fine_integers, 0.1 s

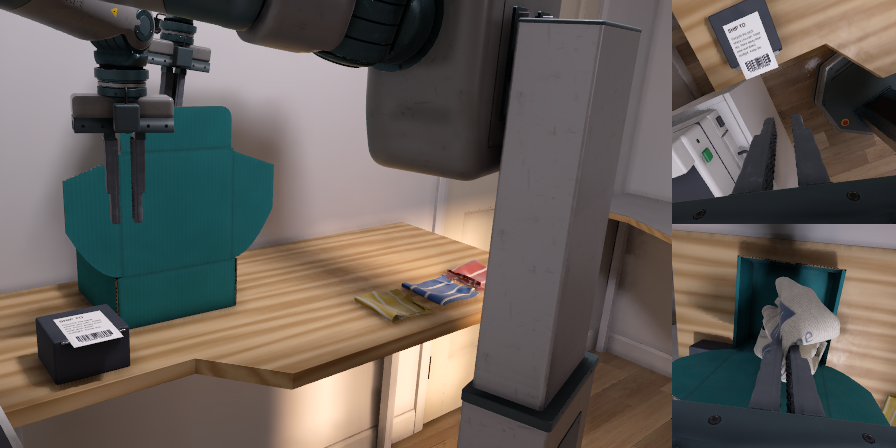R 661 -2 358, 4 11 -99, -31 -94 -12, 6. L 398 303 292, 0 0 -100, -50 -87 0, 18. Base. Camera -346 867 547, 54 -80 -27, -82 -57 6
66132,-168,35847,-29858,4774,-326,637,39843,30263,29158,30319,-8143,17,1819,0,0,0

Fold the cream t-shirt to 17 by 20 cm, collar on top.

64535,-6309,36859,-30206,5244,-94,404,39850,30235,29145,30324,-8140,6,1819,-5,-3,-1
